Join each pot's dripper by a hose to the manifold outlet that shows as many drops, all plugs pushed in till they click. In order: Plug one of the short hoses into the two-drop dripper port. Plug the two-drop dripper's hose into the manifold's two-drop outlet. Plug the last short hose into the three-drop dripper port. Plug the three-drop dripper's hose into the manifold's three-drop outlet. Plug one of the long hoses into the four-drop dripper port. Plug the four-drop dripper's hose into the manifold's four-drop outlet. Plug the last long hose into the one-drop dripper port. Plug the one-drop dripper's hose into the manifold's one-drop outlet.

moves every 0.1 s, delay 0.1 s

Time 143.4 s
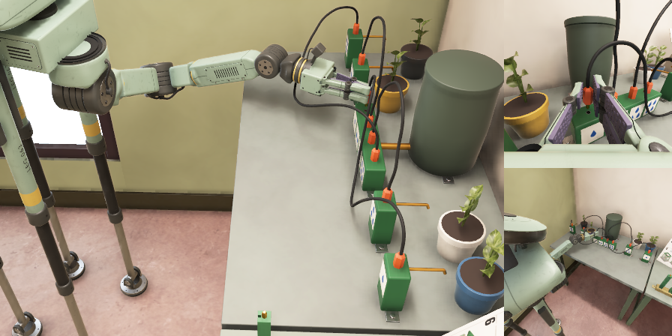C543 R564700527588505454454500411016e431730585

hold
hold
hold
hold
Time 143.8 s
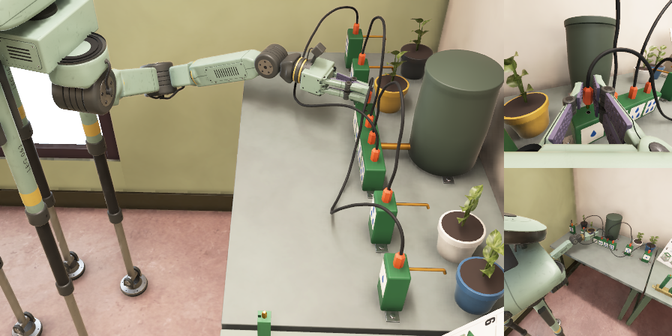C543 R564700527588505454454500411016e431730585

hold
hold
hold
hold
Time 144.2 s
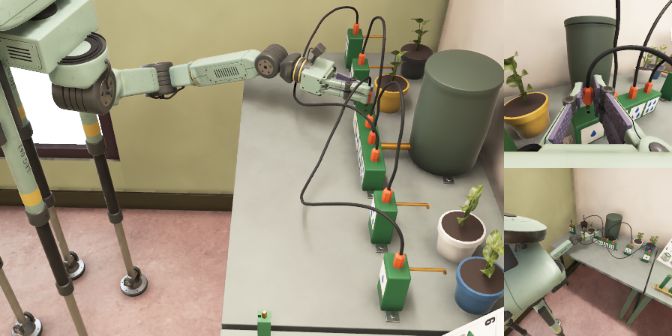C543 R564700527588505454454500411016e431730585

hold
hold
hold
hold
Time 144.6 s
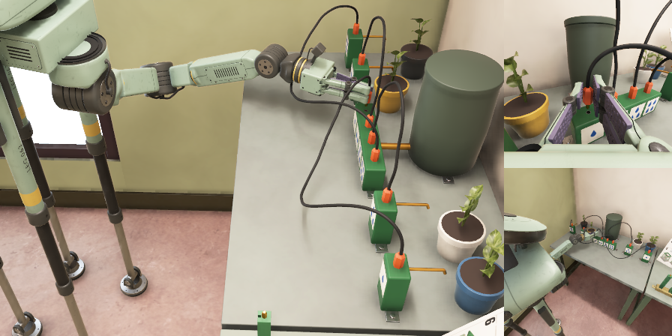C543 R564700527588505454454500411016e431730585

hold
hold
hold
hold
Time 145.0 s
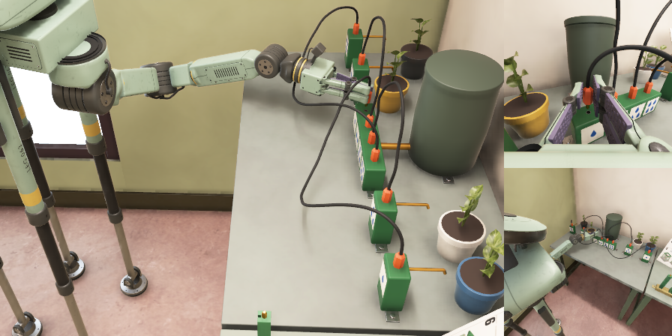C543 R564700527588505454454500411016e431730585

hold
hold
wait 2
R501504499
R501507499499500501500
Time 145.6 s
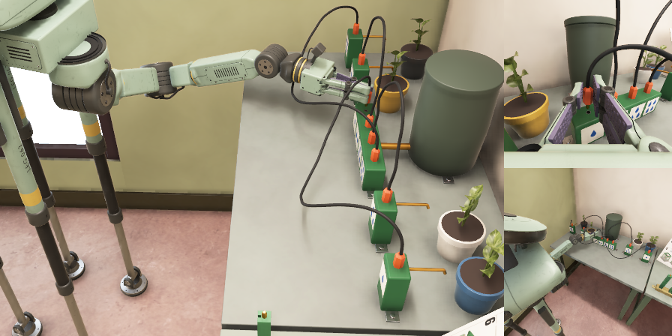C543 R564701527588505454454500411016e431730585

R501509499
R500508500
R500508500
R500508500
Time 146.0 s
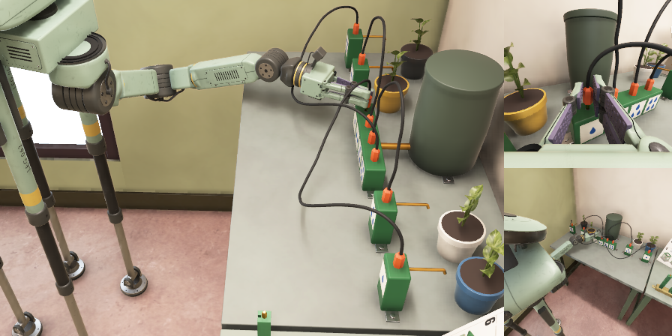C543 R564704527588505454454499411016e431732584

R500510500
R501513500501500502500
R502517499502500504500
R502518499502500505500
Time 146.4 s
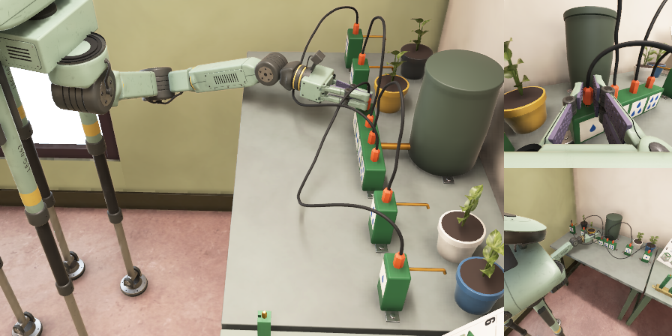C543 R564706526589504454454500411016e430733584

R503522499502500506500
R503525499502500507500
R504527499
R504525499
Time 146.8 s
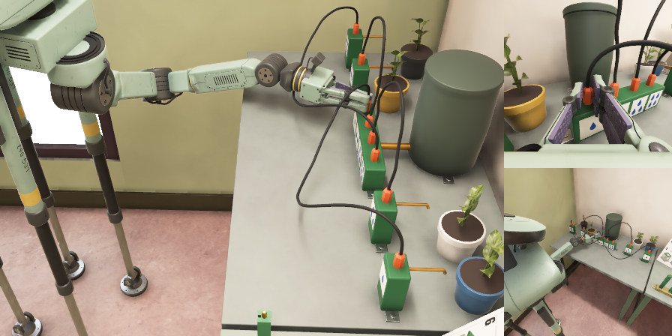C543 R564707526589505454454500411016e430734583

R503519499502501506500
R502512500501501505500
R501505500501500503500e500495503
R501499500501500501500
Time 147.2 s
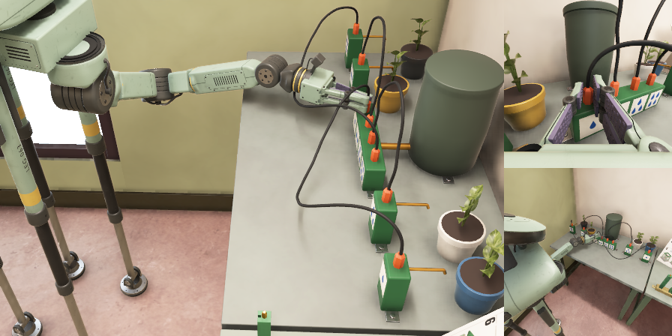C543 R564707526588505453453499412016e430733584

R500498500
hold
hold
R500498500500500500510
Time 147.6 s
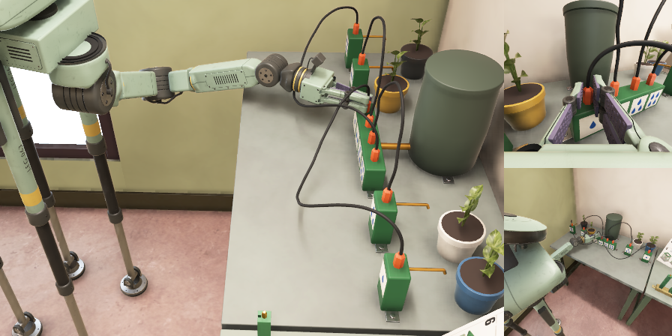C543 R564707526588505453453499412016e430733584

R500498500500500500508
hold
R500501500501500500500
R496500502501500500521
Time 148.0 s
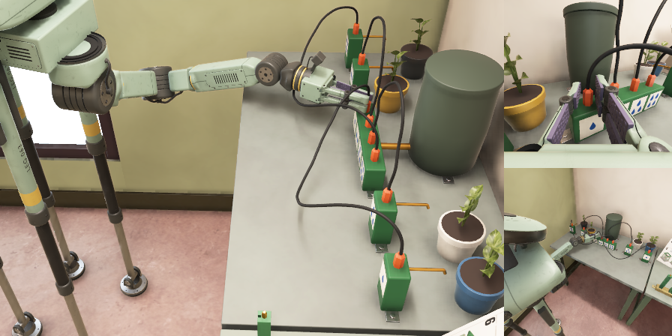C543 R564706526588505453453499412024e430732584

R489498506
R480493511501500503500
R471488515504500508500
R466481517507500513500
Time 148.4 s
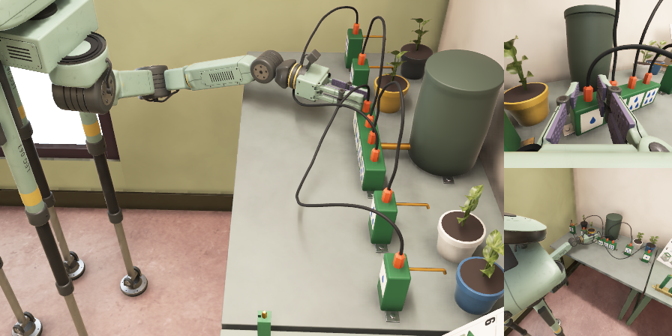C543 R559704530588508454454499411038e424730588

R464475519509500517500
R467472517509500518500e485439527
R469469515509501518500e490435522
R474472512508501516500
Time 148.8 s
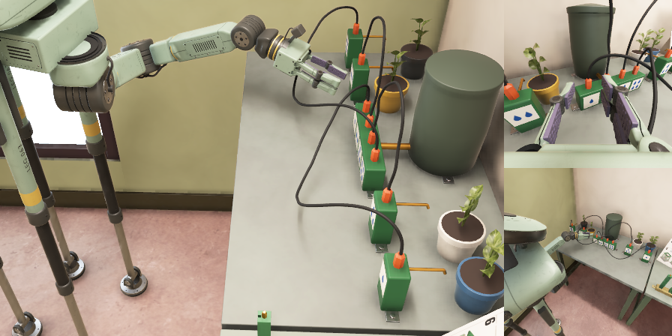C543 R543693538583536457454500411045e417708598

R481478509506500512500
R488486506503500507500
R495494503501500503500
hold
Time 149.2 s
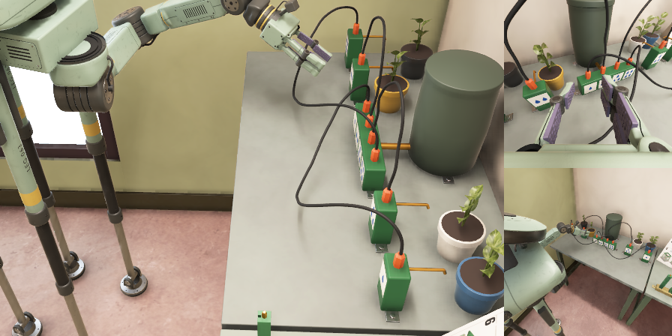C543 R537686540578548459454499411045e416696600

hold
hold
hold
hold
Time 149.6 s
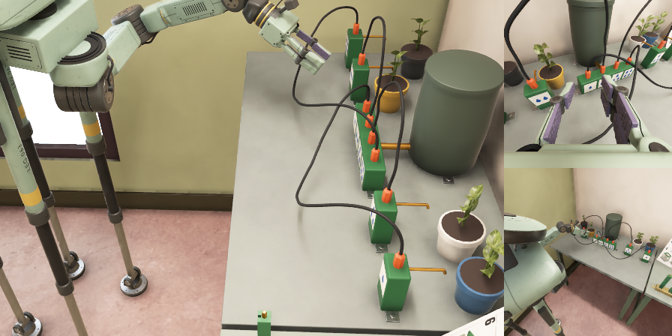C543 R538686541578548459454499411045e416696600

hold
hold
hold
hold
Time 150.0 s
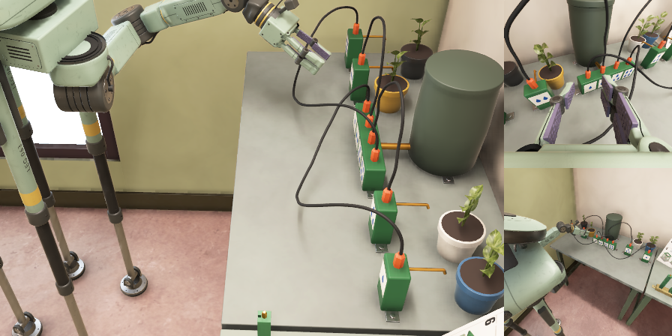C543 R538686540578548459454499411045e416696600

done
